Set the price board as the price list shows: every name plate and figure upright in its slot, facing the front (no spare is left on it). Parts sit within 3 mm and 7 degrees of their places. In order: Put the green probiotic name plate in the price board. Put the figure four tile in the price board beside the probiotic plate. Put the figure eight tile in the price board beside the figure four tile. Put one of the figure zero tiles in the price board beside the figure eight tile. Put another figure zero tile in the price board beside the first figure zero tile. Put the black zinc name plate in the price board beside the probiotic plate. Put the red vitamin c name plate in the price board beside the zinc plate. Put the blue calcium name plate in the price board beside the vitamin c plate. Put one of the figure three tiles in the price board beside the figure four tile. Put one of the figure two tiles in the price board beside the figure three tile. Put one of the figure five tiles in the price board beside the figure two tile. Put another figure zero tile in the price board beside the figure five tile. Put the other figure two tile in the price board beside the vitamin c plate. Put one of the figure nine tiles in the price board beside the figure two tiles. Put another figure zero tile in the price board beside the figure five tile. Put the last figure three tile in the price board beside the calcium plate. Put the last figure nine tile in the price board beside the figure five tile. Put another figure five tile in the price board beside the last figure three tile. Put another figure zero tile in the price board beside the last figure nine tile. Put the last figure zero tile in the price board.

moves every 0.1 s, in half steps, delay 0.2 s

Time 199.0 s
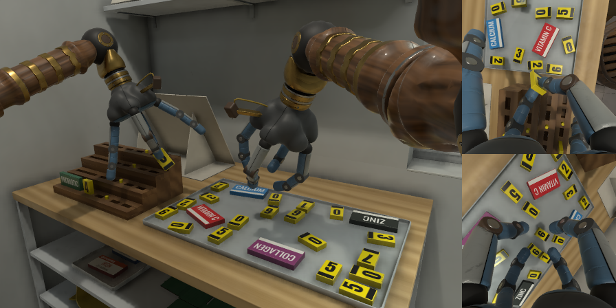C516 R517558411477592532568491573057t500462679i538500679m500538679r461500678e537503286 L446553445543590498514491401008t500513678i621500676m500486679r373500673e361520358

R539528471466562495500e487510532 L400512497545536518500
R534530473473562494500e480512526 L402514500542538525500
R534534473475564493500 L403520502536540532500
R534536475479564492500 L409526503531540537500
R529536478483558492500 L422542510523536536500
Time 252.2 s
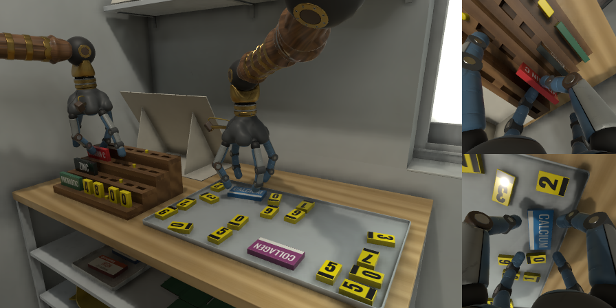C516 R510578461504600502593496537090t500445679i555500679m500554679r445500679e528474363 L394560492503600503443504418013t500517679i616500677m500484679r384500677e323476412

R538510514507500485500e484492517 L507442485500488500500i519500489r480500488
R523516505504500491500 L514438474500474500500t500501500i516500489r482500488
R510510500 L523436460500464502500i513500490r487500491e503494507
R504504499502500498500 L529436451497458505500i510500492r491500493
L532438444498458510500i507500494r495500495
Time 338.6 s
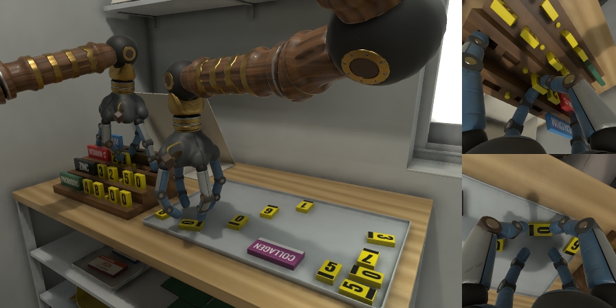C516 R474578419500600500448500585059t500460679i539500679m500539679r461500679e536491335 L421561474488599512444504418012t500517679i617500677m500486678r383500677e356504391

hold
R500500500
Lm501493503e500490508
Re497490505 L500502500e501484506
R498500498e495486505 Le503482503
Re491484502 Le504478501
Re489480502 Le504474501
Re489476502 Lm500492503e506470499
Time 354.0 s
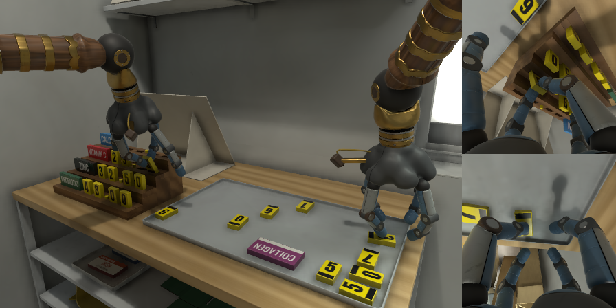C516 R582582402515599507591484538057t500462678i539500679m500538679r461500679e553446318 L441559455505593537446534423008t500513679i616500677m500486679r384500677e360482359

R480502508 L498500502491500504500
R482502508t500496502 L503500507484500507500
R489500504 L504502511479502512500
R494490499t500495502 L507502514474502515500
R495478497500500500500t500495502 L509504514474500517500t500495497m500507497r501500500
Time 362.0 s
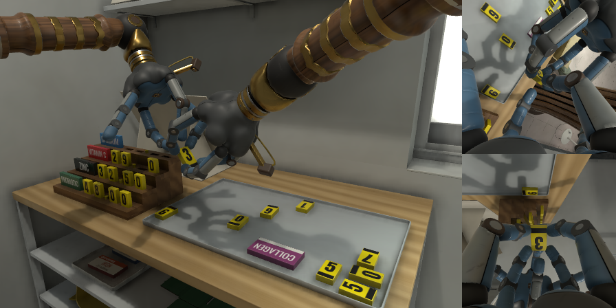C516 R475545411434560545425443466044t500467678i531500677m501531678r469499678e545460287 L468539416539579453567440455021t500520678i644500659m500480679r354500657e373477370

R496498499 L504508493t500498500m500503500
L503504497t500496500m500505500
Rt500503499i497497499m496496498r505504498 L500502498
R498496500t500501500i499499500m499499500r502501500 Lt500496500m500505500
Rt500499500i501500500m500501500r499500500 L497496497t500496500m500505500
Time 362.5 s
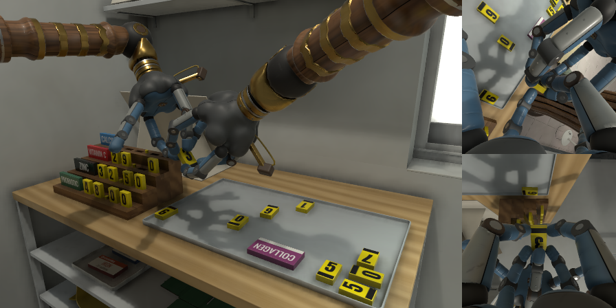C516 R475545412434560545425443466044t500467678i531500677m501531678r469499678e545460287 L471542415539579453567441455015t500517679i644500659m500483679r354500657e374477370

R498496498t500499500i501500500m500501500r499500500 Lt500501500m500505500
Rt500498500i502499500m499502500r498500500 Lt500499500m500502499
Rt500498500i502499500m499502500r498500500 Lt500496497i500500499m500506496r502500502
R498496498 Lt500492496i496500503m500508495r507500506
R508492491t500498500i503500500m499503500r497500500 L493502503i492500506m500508495
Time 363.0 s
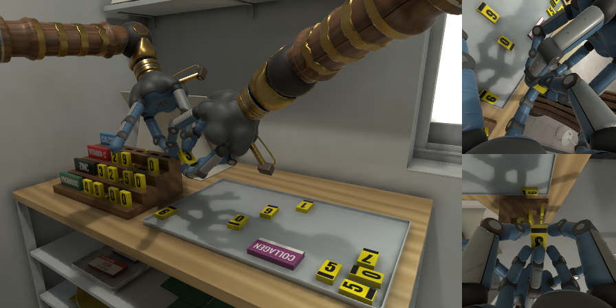C516 R475545411434560545425443466049t500465678i534501678m501533678r467499678e545460287 L471542415539579453567441455010t500516679i644500659m500487679r354500657e373477370

R518486483 L488504508i493500506r508500506
R523478480t500498500i503500500m500504500r496501500 L473496521502500498500i495500503r508500506
R522478482503498497500m500503500r498501500 L458484536507504497500i498500501r508500506
R514486491509488488500i502500501 L444478551524518493500i497500502r508500505
R502496500517478477500t500499501r499500501 L435478564539532490500i493500504r508500505
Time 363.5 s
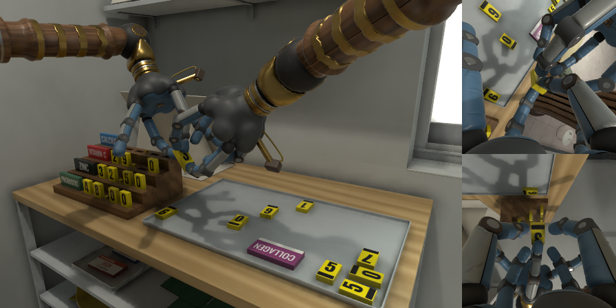C516 R480541408434560545425444465055t500462678i537500678m501537678r463499678e548457282 L467542419540580454566441454008t500514678i631500669m500487678r365500666e372477370

R490506510524468466500 L434480568545538489500r508500505
R482516519527460459500r499500500 L434482568547540490500r508500505e471502502
R472522525526456456500 L434484568546542494500i495500502r507500504
R469526528522454456500 L434486568546544497500
R465530531518454455500 L436488568545544499500i495500502
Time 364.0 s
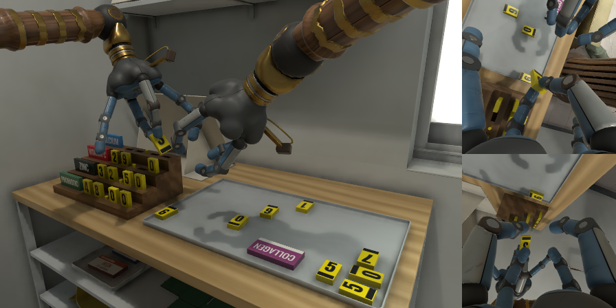C516 R480543410439568541426470440058t500461679i539500679m501538678r461500679e551454289 L451537435537589472544457421008t500514678i624500673m500487678r376500673e365478369

R462534533514454454500 L436490568547544502500i495500502r502500501
R462536533510456455500e477492608 L439490567544542505500
R460536532505458456500e462496611 L442494561541540509500
R458540534499458457500e440508608 L443498564541540511500
R455544537495458458500e416526599 L445500564540542513500
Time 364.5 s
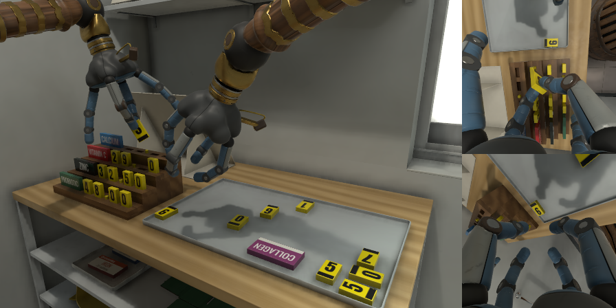C516 R471554419458586528460510409058t500461679i539500679m501538678r461500679e549449322 L433535457530595500501500400008t500514678i616500676m500487678r381500676e358479367

R458544532490464461500e412522596 L451502559536538514500
R466540525489472467500e420500599 L459506550530532513500
R470536524490474471500e421486600 L466508544526528512500
R473538523489476473500 L470516545524526513500
R473540521489480475500 L473534551522522513500
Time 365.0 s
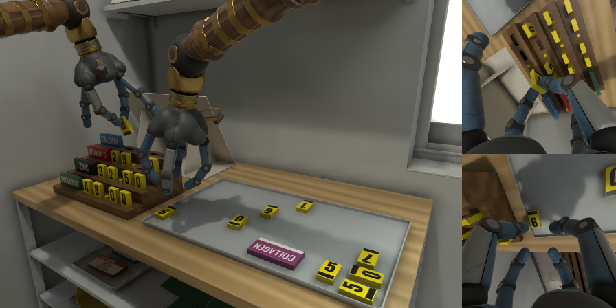C516 R461566428483598510499510400058t500461679i539500679m501538678r461500679e527451348 L419536474523595521464529411008t500514678i616500677m500487678r381500676e354479367

R475540519488486479500 L479544553518518510500
R481532514495492487500 L492546537511510504500
R489524506 L504542519
R498512500 L507524504502498500500
L507504495
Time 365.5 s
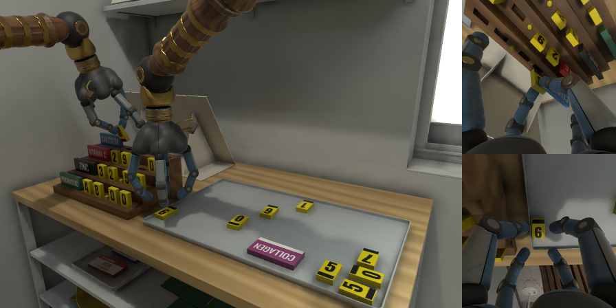C516 R455577434500600499514499401058t500461679i539500679m501538678r461500679e507450363 L414546487520593531447537423008t500514678i616500677m500487678r381500676e353477371

hold
hold
hold
hold
R500498498 L502500498
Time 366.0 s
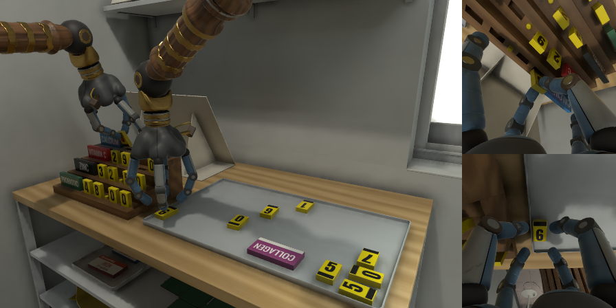C516 R455578434500600500514500401058t500461679i539500679m501538678r461500679e507450362 L415548488519593532448537423008t500514678i616500677m500487678r381500676e354477371

L504498499
R503498497
hold
L501498496
hold
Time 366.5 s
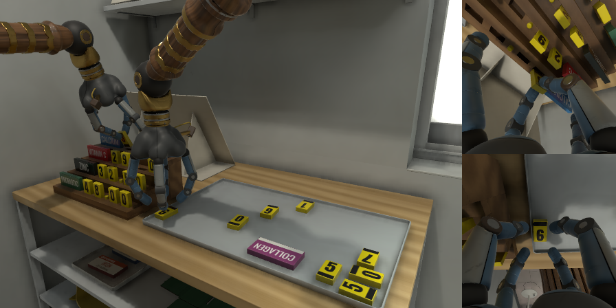C516 R455578434500600500514500401058t500461679i539500679m501538678r461500679e507450362 L415548488519593532448537423008t500514678i616500677m500487678r381500676e354477372

R503498488494500499500 L500504498502502500500
R505500477488500499500 L500510498503504503500
R507504467482500498500 L501510496
R508508463480500498500 L500504498
R505510466482500498500 L498500500503500503500
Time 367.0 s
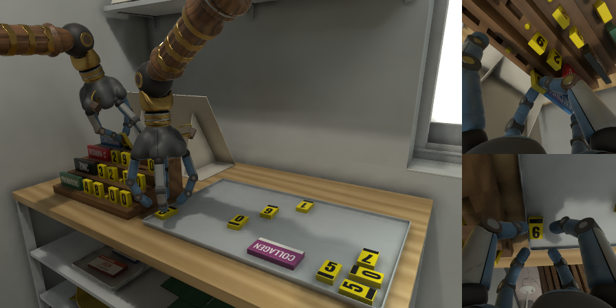C516 R456579429501600492514492401058t500461679i539500679m501538678r461500679e505450363 L415550488519593533446538425008t500514678i616500677m500487678r381500676e354477372

R505516477488500497500 L496498499505498505500
R503514486494500499500 L503500495508494510500e503498507
R501506494 L512502490512490519500
L512502490512492519500
R503504497t500497501 L508500490
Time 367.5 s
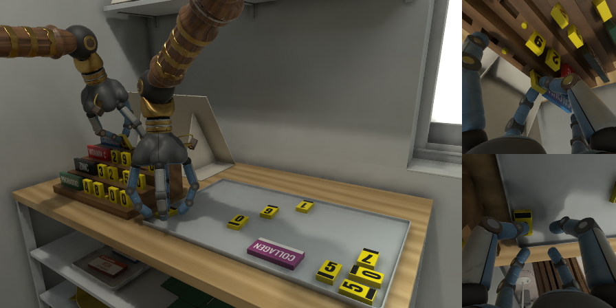C516 R457581424502598483514483402056t500463678i539500679m501538678r461500679e501451364 L415551488509592539446538425008t500514678i616500677m500487678r381500676e355477371

R508504491 L503498495500500502500
R518504483 L502498498495500503500
R525504479t500496502 L503498505488500508500
R527504479t500496502 L507500508479500510500
R520504484t500495502 L510502512475500513500
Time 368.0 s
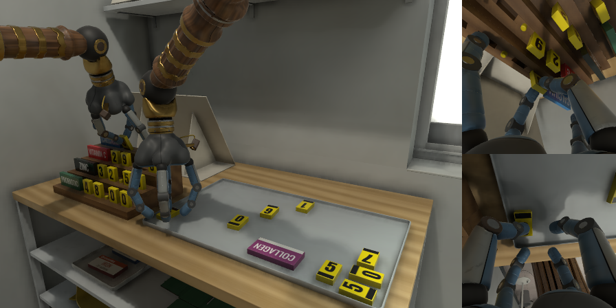C516 R460582422502599484514483402056t500463678i539500679m501538678r461500679e504452362 L416551488503593538445533423008t500514678i616500677m499487678r381500676e357476374

R512504490t500495502 L512502513474500517500m501507496r501500500
R506496493 L512504511476500517500t500497499m501503499
R503484495 L510508510479500514500t500501500m500500501r499500500
R500476508504500499500t500496502e513488507 L505504505486500507500m500499500r499500500
R495474525516500501500t500501500e520486504 Lt500502500m500499499
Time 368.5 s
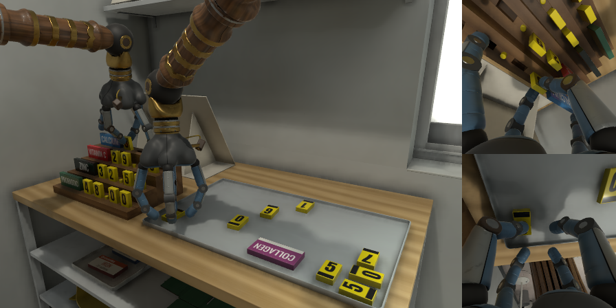C516 R462581420502599483514483402059t500460679i539500679m501538678r461500679e508452360 L418553490490598518442509419009t500514679i616500677m500486679r382500676e363466392

R493482533522500503500t500503499e516492499
R493496533522500503500 L499496496t500501500
R495502523516500503500
R500500510
Li511500494m500499500r490500494
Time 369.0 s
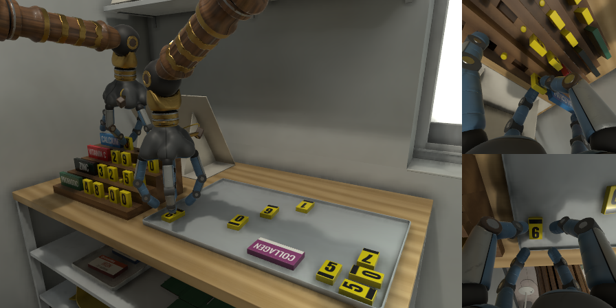C516 R461577429500600499514499401058t500461679i539500679m501538678r461500679e513450359 L419554491488598514442505419012t500517678i616500677m500485678r381500676e367461397

R500500498 Li517500491m500498500r482500489
Li517500490r480500487
Li515500490m500499501
Li513500491r493500494
R501498496 L497496493i510500493r494500495
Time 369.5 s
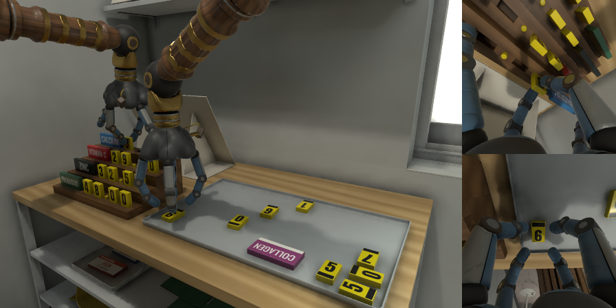C516 R461578430500600500514500401058t500461679i539500679m501538678r461500679e513451359 L419554491488598514442505419014t500517678i634500666m500483678r361500664e367461397

R501498496 Li506500495
hold
Li502500498r497500497
Li504500496r498500498
R500502498 Lr498500498
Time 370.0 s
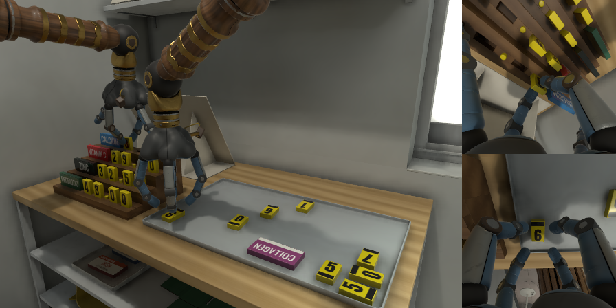C516 R461578430500600500514500401058t500461679i539500679m501538678r461500679e513451359 L418554490489598514442505419014t500517678i642500661m500483679r356500659e367462397

R498512498 Lr496500496
R498522498502500498500 Li503500497
R498528498
R500526498
R501520496 Li503500497
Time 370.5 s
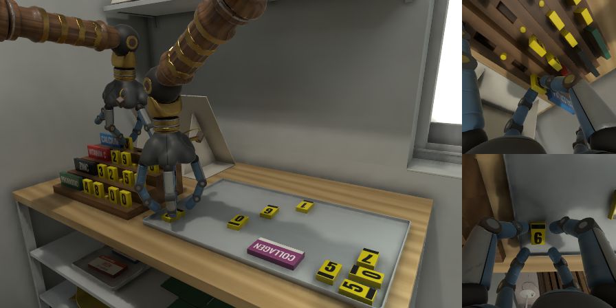C516 R461581430500600500514500401058t500461679i539500679m501538678r461500679e511452359 L418554490488598514442505419014t500517678i642500661m500483679r356500660e367462397

R501514496t500504499i497500500m499498500r503500500
R498506498t500510499i491500500m499492500r508500500
R500502498t500506500i495500500m500495500r505500500 Li503500497
Rt500503499i494500498m500495498r505500498
Rt500504497i492500496m500493496r507500496 Li503500497
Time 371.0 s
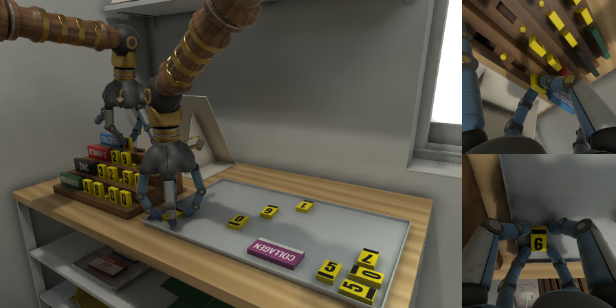C516 R461586430500600500514500401048t500467678i534500679m500535679r465500679e507454359 L418554490489598514442505419014t500517678i641500662m500483679r357500660e367462397

Rm500494497r507500497 Li503500497
Rt500505498i492499497r506501498 Li503500497
Rt500504499i493498498m499495499 Li503500497
R500496498r505502499 L501492496
R500492498 L501468494i505500496
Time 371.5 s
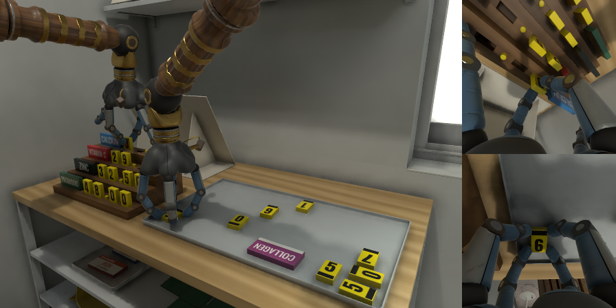C516 R461586430500600500514500401044t500469677i532501678m501532677r468499677e507454359 L418554490489598514442505419014t500517678i638500664m500483679r357500660e367462397

R501482496 L505446487500496498500t500503501m500497500
R503460495502502502500 L520442461501480484500
R506444493503502507500e551482490 L533450440502466472500t500502500i505500496
R511446486510504519500i493497497m498495498e579476476 L533464440500464471500i505500496
R514454483518508528500e597474457 L530476447497466475500
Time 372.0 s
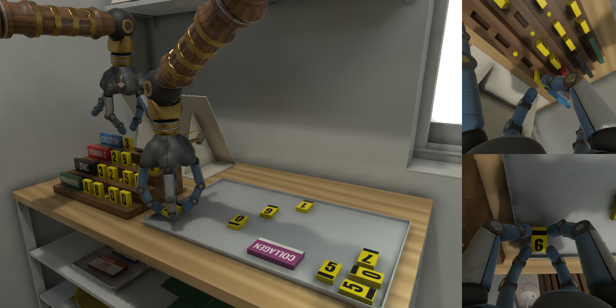C516 R461579429498600502513502401044t500469678i532501678m501532678r468499678e515451357 L423542484498599515455512412019t500519679i642500661m500481679r357500660e362468388

R519458479520510533500e595484436 L529484451494468478500
R519460477517514536500e581502415 L529486451490468478500i502500498
R519462477516520540500 L532486447487466477500
R517462477516524542500 L531486443484466478500
R518462473511530545500i493496497 L536488436480462479500
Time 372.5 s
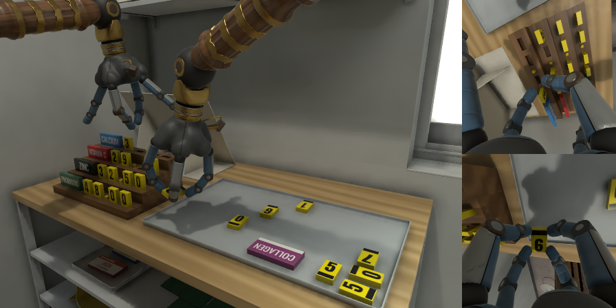C516 R465567425470593521498521402044t500469678i532501678m500532678r468499678e539450337 L432537470516598511488513401019t500519679i644500659m500480679r357500660e362476375

R520462472504538548500 L542488429474456478500
R522462474497544551500 L545490424465456480500
R522464474489546551500 L547492422461456483500
R520468476479548549500i493496497r506503497 L549494425455458488500
R515472479474548548500 L549496425452460494500
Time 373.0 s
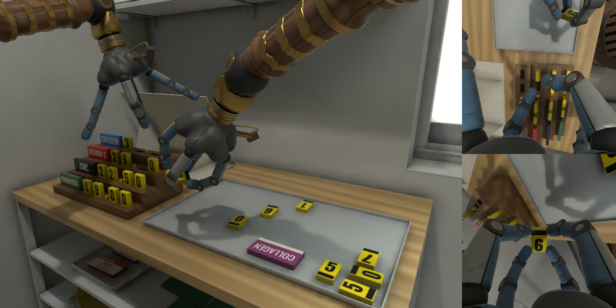C516 R470556418445574538454512412044t500469678i532501678m500532678r468499678e547456307 L445534450533594495529485406019t500519679i644500659m500480679r357500660e365479366

R512474480470546545500 L546496426449462499500
R512474480465544542500 L547500424446466503500e515490524
R510476482461542539500 L548504426445468507500
R507478485461542537500e503498478 L546506430447472511500
R505478487469532528500 L540506439461482508500
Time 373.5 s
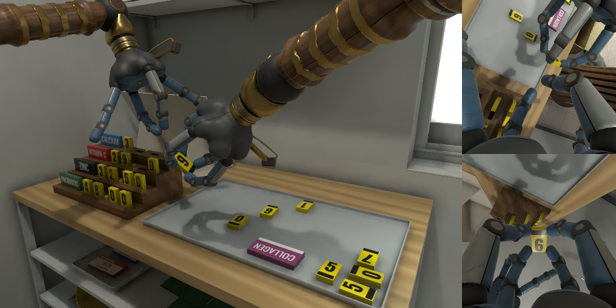C516 R474549413436562544426463444044t500469678i532500678m501532677r469499677e545460291 L459534428539585465560447439019t500519679i644500659m500480679r357500660e370478369

R504480489480520518500 L529508451481492502500
R500486492490510508500i493495497m497495498r505502498 L514504470
L503500488
R496498499500498500500
hold
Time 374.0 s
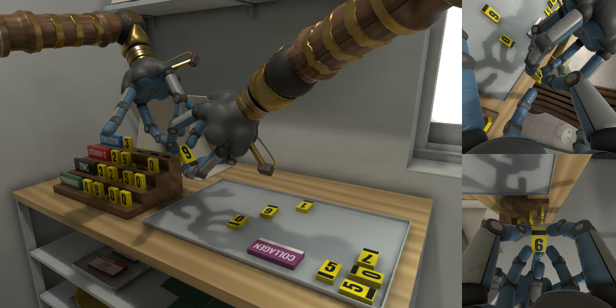C516 R475545411435560546425444466044t500468678i532500678m501531677r469499677e547458288 L467535417540579453566440455019t500519679i644500659m500480679r357500660e373478369

hold
hold
hold
R497498497t500505498m496496498 L496498499
hold
R496498499
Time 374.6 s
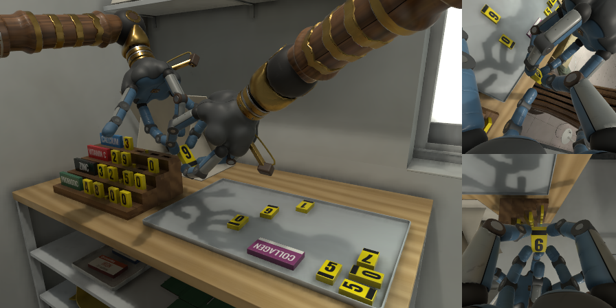C516 R475545411434560545425444465044t500468678i532500678m501531677r469499677e547458288 L467535417540579453566440455019t500519679i644500659m500480679r357500660e373478369

L496500499
R496498499
hold
L500502498500500502500
L505512495
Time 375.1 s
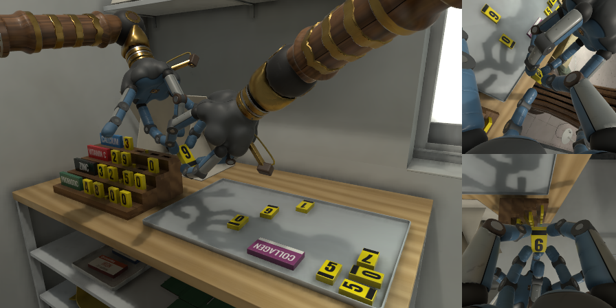C516 R475545411434560545425444465044t500469678i532500678m500531677r468499677e547458288 L466535418540579453566440455019t500519679i644500659m500480679r357500660e373477369

L508520491
L510522490
L510518490
L506512493
L503508495t500496500i502500498m500505500r497500498
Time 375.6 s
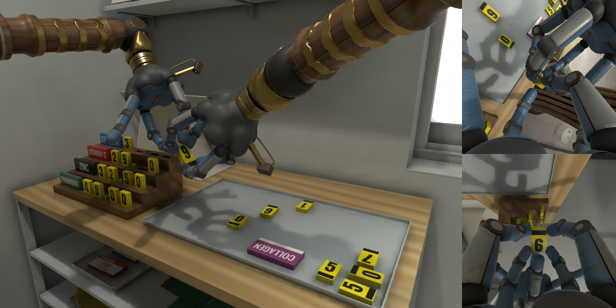C516 R475545411434560545425444465044t500469678i532500678m500531677r468499677e547458288 L469540416539579452567440455019t500519679i644500659m500480679r357500660e374477369

L501504496t500495500
Rt500503498i496497498m498498499r503502499 Lt500495500m500506499
R498496500t500501500i499500500m499500500r501500500 L498498498t500500499m500506499
Rt500499500i501500500m500501500r499500500 L498496498t500501500m500506500
Rt500498500i501500500m500502500r498500500 Lt500498499m500502499
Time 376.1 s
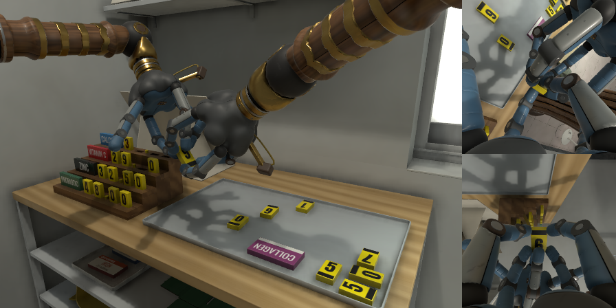C516 R475545411434560545425444465044t500468678i532500678m501532677r468499678e547458288 L470542415539579453567440455010t500515679i643500660m500486679r354500658e375477369

Rt500498500i502499500m499502500r497501500 Lt500494498i501500499m500505496r503500503
Rt500498500m499502500 Lt500492496i496500503m500508494r508500506
R501496494t500497500i503499500m499503500r497500500 L496500499t500493497i492500506
R513488488t500498500 L491502502i492500506r508500506
R525480479t500498500i503500500r498500500 L483500511502500500500i495500504r508500506
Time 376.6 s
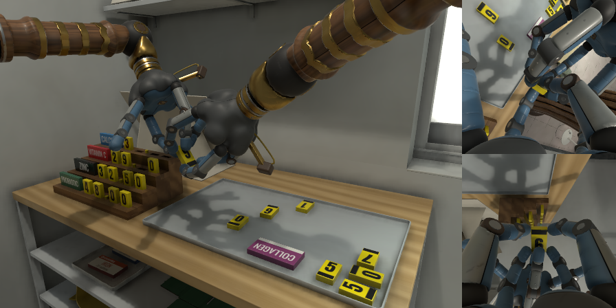C516 R475544411434560545425444465050t500465678i535500678m500534677r465499678e547458288 L470541415539579453567440455008t500514678i639500664m500487679r359500662e375477369

R537474471t500498501m500502501r498501501 L468492524505504503500i499500501r508500505
R546478465493504496500i502500500m500502501r498501501e534464476 L458486534511512504500i500500499r508500505
R557494461476512489500t500498500m500502501r498501501e553444499 L455484539525524505500i499500500r508500505
R562508460463518484500t500499500m500502501e542456503 L455486539535536509500r508500505
R564518458457526481500e508490490 L452488541539542510500r508500504
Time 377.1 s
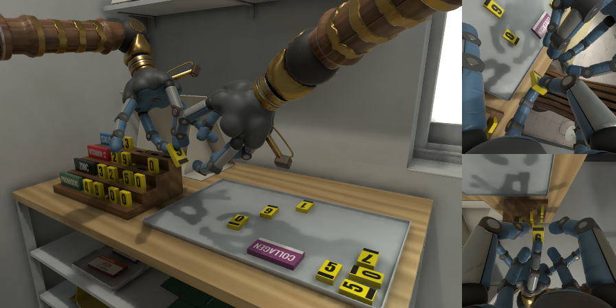C516 R486540404437564544423444470056t500462679i538500678m500537678r462500679e555449282 L463540421534583456565445447008t500514679i628500671m500487679r371500670e373476371

R566524459453534480500r499500500e498502491 L450490543541548509500i505500497r509500504
R566532457451540479500e501498504 L448494542541554509500
R566536457453546480500 L448496544541556507500r505500503
R566540461457552481500 L449500546540558504500
R563542462461556481500 L450504544540560502500
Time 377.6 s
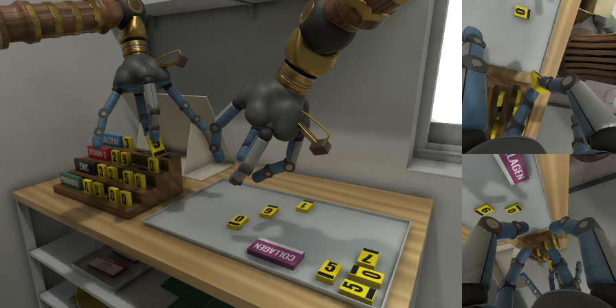C516 R505548392461588527412456518058t500461679i539500678m500539679r461500679e557447279 L449538434513597480535477409008t500514679i628500672m500487679r383500676e369477370

R559544462465560482500 L452508543540560502500
R557546461469562483500 L452510541541558501500
R557548463473564484500 L456514542541558499500
R554550467477566485500 L458522542541558499500
R550554468481568486500 L466538546539550500500
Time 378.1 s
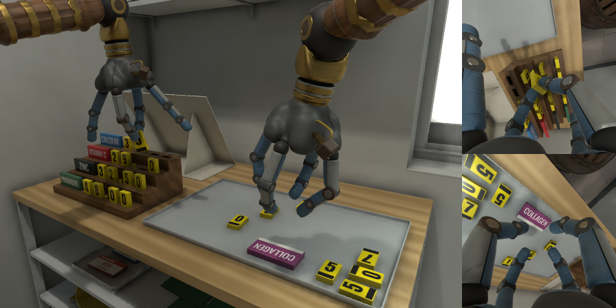C516 R524560382486598511434482573058t500461679i539500678m500539679r461500679e551453278 L436540448510599511480513403008t500514679i629500671m500487679r385500677e362482358

R548558467484568486500 L473554549533540499500
R541554472490550488500 L487560540521524498500
R531546480495526493500 L500554527510508500500e492498517
R517530487499510496500 L504536511t500494496m501508496
L502514502
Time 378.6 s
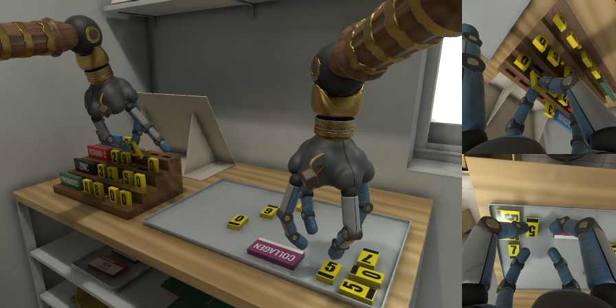C516 R538575373499600501481499598058t500461679i539500678m500539679r461500679e541462278 L431553461519593531448537423008t500514679i629500671m500487679r385500677e360484351

hold
hold
R496500511508500502500 L496506499503500497500
R492504527514500503500 L496514501503498497500
R491506533518500502500 L494512501500498498500
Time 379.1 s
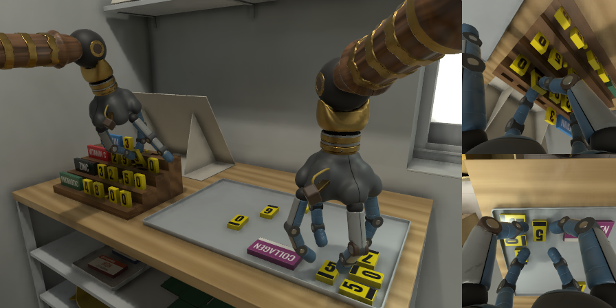C516 R540578372500600500484500599058t500461679i539500678m500539679r461500679e541463277 L432556461519593533448537423008t500514678i629500671m500487679r385500677e360484352

R491508533520500502500 L494504501
R493514523516500501500 L494500501502500502500
R495518513510500502500 L496500499505498505500
R497512505 L505502495509492514500
R496504501 L512502490514490519500
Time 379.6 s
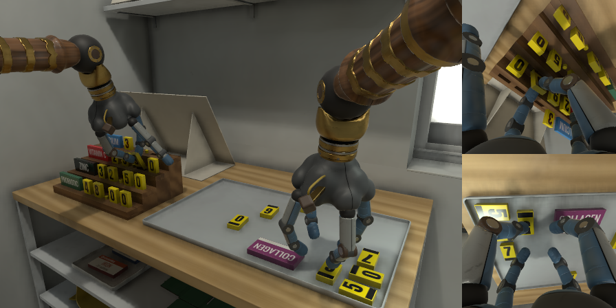C516 R538581381497599515484484597058t500461679i539500678m500539679r461500679e537465276 L431558462518592534449539423008t500514678i629500671m500487679r385500677e360484351

Rt500498501 L508502490511492515500t500494497m499508496
Rt500497501
R490502500t500496502 L498498498498500502500
R484502499 L500498502491502502500
R480502500t500496502 L503500507484502507500
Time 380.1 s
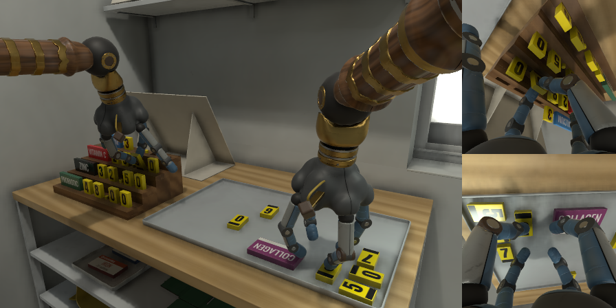C516 R538582382497599516484484597056t500463678i539500678m500539679r461500679e537465277 L432559461506590542449539423008t500514678i629500671m500487679r385500677e362484350

R480504500t500495502 L504502509477500513500
Rt500495502 L507504514474500517500
R492502498502500500500 L509504514474500517500t500495498m500506497
R495492497t500494502 L508506512477500513500t500499499m500502499
R495480495500500500500 L506508509481500510500t500501500m500499500
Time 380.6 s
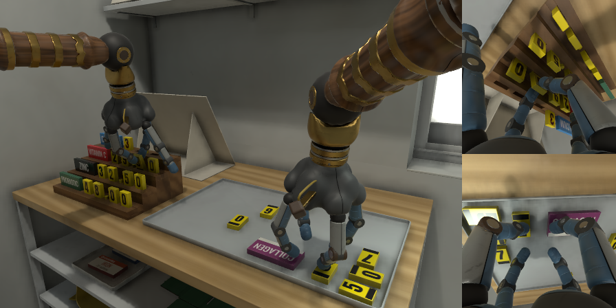C516 R535582382497599516484484597057t500463678i539500678m500539679r461500679e536466276 L433560463497597526446520418008t500514678i629500671m499487679r385500677e365477373

R500474480490500498500t500498501 L501502504489500506500t500502500m500499500
R504476464482500496500t500502499 Lt500502500m500498500
R504488460478500497500t500503499 Lm500497500
R506498464480500498500t500503499
R502502480486500497500
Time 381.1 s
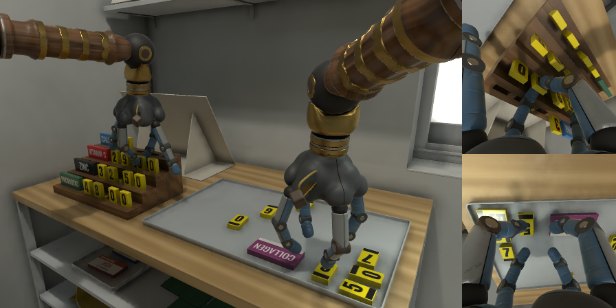C516 R535577376499600508483492598061t500459680i539500678m500539679r461500679e539464276 L435561465490598514445506417011t500516679i629500671m499486679r385500677e369472382

R499500494494500499500 Lm500498501
hold
R497498497 Lt500499500
R497500497 Lm501497502
R500512498 L498490498m501496502
